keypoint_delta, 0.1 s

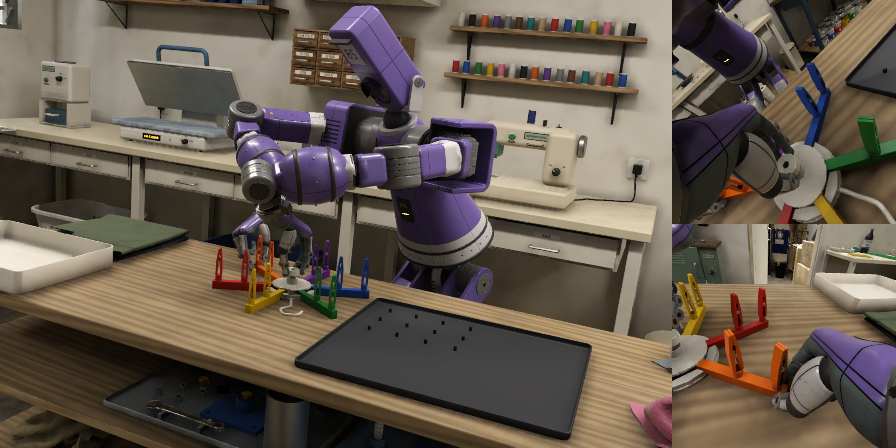R -145 474 1609, 25 89 -38, -84 0 -55, 2, tips 15 34 124, 16 58 125, 6 44 67, -10 36 61. L -55 435 1472, -1 100 1, -67 0 -75, 22, tips 16 -28 125, 25 -65 126, 6 -64 125, -10 -43 56. Base. Camera 489, 2 22 98, 100 -9 0

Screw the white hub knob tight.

R500500500496500498503500503t501514495i502486495m500500500r500500500 L499500500501500493503500503t500501499i501498499m500499500r500500500 B500500500
